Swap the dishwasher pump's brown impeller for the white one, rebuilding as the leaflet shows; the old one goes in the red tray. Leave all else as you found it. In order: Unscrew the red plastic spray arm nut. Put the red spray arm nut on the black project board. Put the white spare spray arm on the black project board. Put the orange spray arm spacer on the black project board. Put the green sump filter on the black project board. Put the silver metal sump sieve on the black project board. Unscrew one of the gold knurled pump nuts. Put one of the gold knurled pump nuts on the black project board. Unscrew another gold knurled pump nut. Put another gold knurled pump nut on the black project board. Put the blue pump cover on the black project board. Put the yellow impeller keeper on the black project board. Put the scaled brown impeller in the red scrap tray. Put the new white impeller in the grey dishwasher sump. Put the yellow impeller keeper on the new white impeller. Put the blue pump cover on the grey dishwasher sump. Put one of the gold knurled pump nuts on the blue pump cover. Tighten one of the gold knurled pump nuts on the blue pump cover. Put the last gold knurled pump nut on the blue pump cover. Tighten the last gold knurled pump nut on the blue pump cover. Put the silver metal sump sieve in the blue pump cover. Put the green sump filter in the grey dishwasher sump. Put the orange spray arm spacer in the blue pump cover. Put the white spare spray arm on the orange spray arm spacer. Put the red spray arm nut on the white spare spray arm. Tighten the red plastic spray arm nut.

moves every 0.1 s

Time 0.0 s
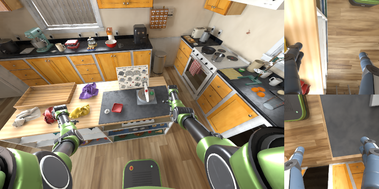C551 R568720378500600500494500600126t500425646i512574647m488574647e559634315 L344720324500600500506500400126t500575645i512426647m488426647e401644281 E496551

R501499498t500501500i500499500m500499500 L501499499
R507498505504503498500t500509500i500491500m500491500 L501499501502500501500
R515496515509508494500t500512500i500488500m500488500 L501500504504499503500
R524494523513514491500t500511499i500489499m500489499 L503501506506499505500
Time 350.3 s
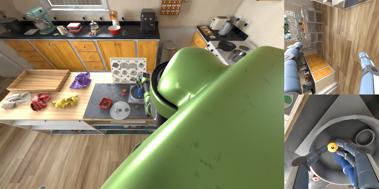C556 R492718419500600500573500431018t500482645i512517647m488517646e516655321 L362669206418557509557582494126t500575645i512426647m488426647e474660193 E446556

R500499498500442500500t500497500i500504500m500504500
R500499498500430500500t500497500
R501499499500426501500
R501498499499425501500i500502500
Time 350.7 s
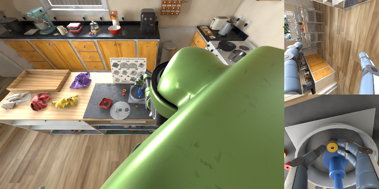C556 R492718418501600500599499484024t500479645i512520647m488520646e516649332 L362669206418557509557582494126t500575645i512426647m488426647e474660193 E446556

R501498498499424501500t500499500m500501500
R500497497499424501500
R500497496498437501500m500501500
R500497496498460500500
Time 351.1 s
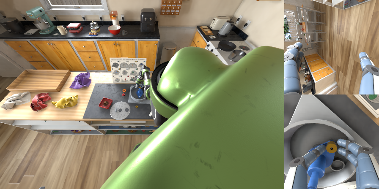C556 R492718418500600501571499570027t500478645i512522647m488521647e514637347 L362669206418557509557582494126t500575645i512426647m488426647e474660192 E446556

hold
R500498498
hold
R500498499500500500500
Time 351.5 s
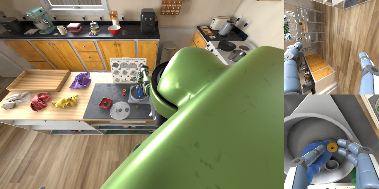C556 R492718418500600500559500581027t500478645i512522647m488522647e513634351 L362669206418557509557582494126t500575645i512426647m488426647e475660192 E446556

Rt500504500i500495500m500496500
R500499499500501500500m500495500
R500499498500502500500t500504500i500495500m500495500
R500499498500504500500t500504500i500495500m500495500
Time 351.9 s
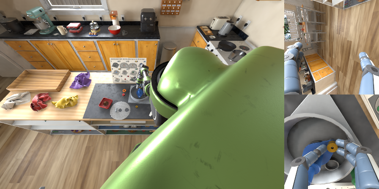C556 R492718418500600500560500580020t500481645i512517647m488518647e513633351 L362669206418557509557582494126t500575645i512426647m488426647e475660192 E446556

R501499498500505500500t500501500i500498500m500499500
R501499499500505500500t500504498i500496498m500496498
R500499499500508500500t500508497i500494497m500493497
R500499499501526500500i500495498m500494498
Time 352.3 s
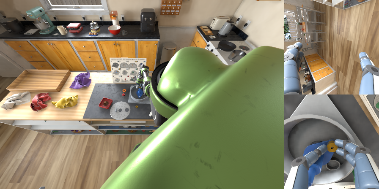C556 R492718418500600499564500576017t500482645i512515646m488517646e513634350 L362669206418557509557582494126t500575645i512426647m488426647e475660192 E446556

R500499499501547500500t500505498i500497499m500496499
R500498499501563500500t500505498
R500498499500571500500t500506498i500497499m500495498
R500498499500573501500t500507498i500496499m500494498
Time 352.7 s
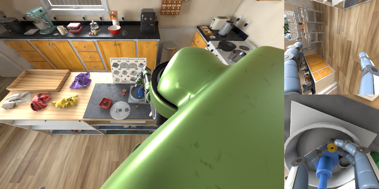C556 R492718418501600500596499527016t500482645i512515646m488517646e516645339 L362669206418557509557582494126t500575645i512426647m488426647e475660193 E446556

R499499499501574501500t500508497i500495498
R500498499501574501500
R499498499502570501500t500509497m500494498
R499498500502551501500
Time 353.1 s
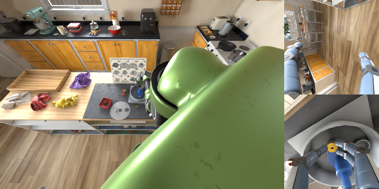C556 R492718418501600498589499455015t500483644i512515646m488516646e516653324 L362669206418557509557582494126t500575645i512426647m488426647e475660192 E446556

hold
hold
R500498499
Rt500507498i500493498m500493498
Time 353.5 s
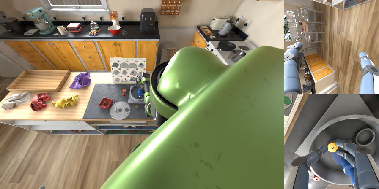C556 R492718419500600500569500428015t500484644i512516646m488516646e516655321 L362669206418557509557582494126t500575645i512426647m488426647e474660193 E446556

hold
Rt500504499i500496499m500497499
R500498499500497500500t500500499i500500499m500499500
R500498498500490500500t500499500i500502500m500501500
R500498498500478500500t500497500i500503500m500503500
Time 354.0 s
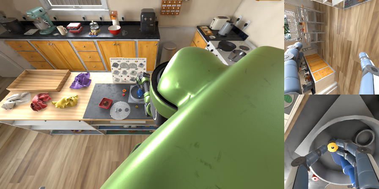C556 R492718419500600500574500432018t500482645i512518646m488518647e516655321 L362669206418557509557582494126t500575645i512426647m488426647e474660193 E446556

R500499498500463500500t500497500i500503500m500503500
R501500498500447500500
R501499499500435500500
R501499499500429501500t500499500i500502500m500501500
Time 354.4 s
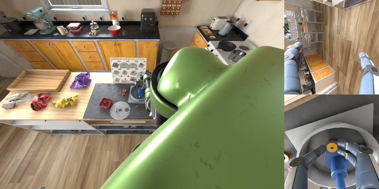C556 R492718418501600500599499485023t500479645i512520646m488520647e517651329 L362669206418557509557582494126t500575645i512426647m488426647e474660193 E446556

R500498499500439501500t500498501m500501500
R499497498499461501500m500501500
R499497497499482501500m500501500
Rt500499500
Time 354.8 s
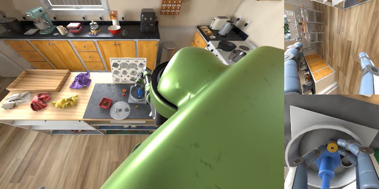C556 R492718418500600500596500528026t500478646i512522646m488521647e516645338 L362669205418557509557582494126t500575645i512426647m488426647e475660192 E446556

hold
hold
R500500499500501500500t500504500i500496500m500496500
R500500500500502500500t500505500i500495500m500495500
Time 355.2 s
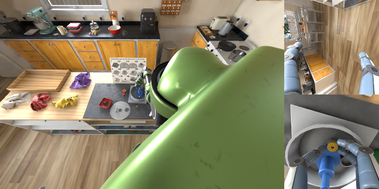C556 R492718418500600500596500528023t500479645i512520646m488520647e516645339 L362669206418557509557582494126t500575645i512426647m488426647e475660193 E446556

R500499499500504500500m500495500
R500499499500505500500t500505500i500495500m500495500
R500498498500507500500t500502499i500498499m500498499
R500499499500510500500t500509496i500494497m500493497
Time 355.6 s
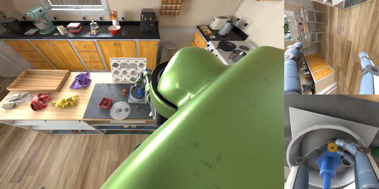C556 R492718418500600500597500524018t500482646i512517647m488518647e516645338 L362669206418557509557582494126t500575645i512426647m488426647e475660192 E446556

R500499499501520500500t500514493i500489495m500488495
R500498499501531500500t500516493i500488496m500487495
R500498499501540500500m500487495
R500498499500544500500
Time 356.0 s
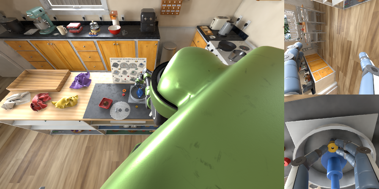C556 R492718418500600500599500488015t500484644i512516646m488517646e517649332 L362669206418557509557582494126t500575645i512426647m488426647e475660192 E446556

R500498499500545500500
R500498499501543500500m500487495
R500498499501531500500
hold
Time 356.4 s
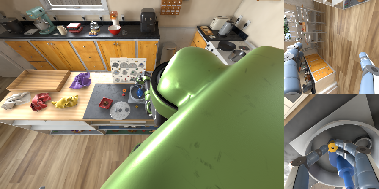C556 R492718419500600500585500448014t500484644i512515646m488516646e516653324 L362669206418557509557582494126t500575645i512426647m488426647e475660192 E446556

hold
hold
hold
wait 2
R500498498500505500500
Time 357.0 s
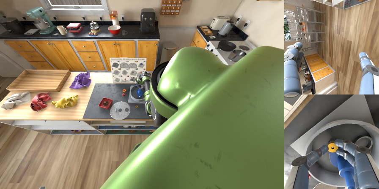C556 R492718419500600500584500445014t500484644i512515646m488516646e516654323 L362669206418557509557582494126t500575645i512426647m488426647e474660192 E446556

R500498498500510500500
R500498498500514500500
R500498499500515500500
hold
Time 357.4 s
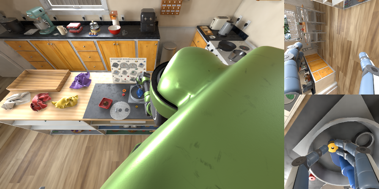C556 R492718419500600500576500436014t500484644i512515646m488516646e516654322 L362669206418557509557582494126t500575645i512426647m488426647e474660192 E446556

R500498498501506500500
Rt500513495i500490496m500486495
R500498498
R500498498500501500500
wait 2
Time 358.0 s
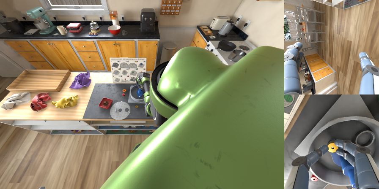C556 R492718419500600500573500432014t500484644i512515646m488516646e516655321 L362669206418557509557582494126t500575645i512426647m488426647e474660192 E446556

Rt500507498i500495498m500493498
Rt500501500i500499500m500499500
R500497498t500499500i500502500m500501500
Rt500497500i500503500m500503500
Rt500497500i500503500m500504500
Rt500494500i500506500m500506500
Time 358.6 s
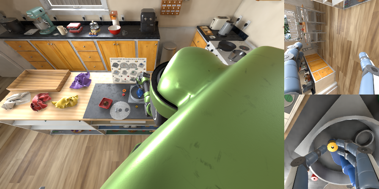C556 R492718419500600500573500431021t500481645i512518646m488519646e516655321 L362669206418557509557582494126t500575645i512426647m488426647e474660193 E446556

Ri500507500
Rt500496501i500505500
Rt500497501
hold
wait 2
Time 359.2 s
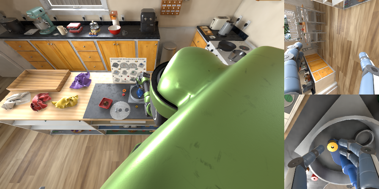C556 R492718419500600500573500431032t500475646i512525646m488524647e516655321 L362669206418557509557582494126t500575645i512426647m488426647e475660193 E446556

R500493499
R500484499
R500470499500499500500
R500457498500496500500
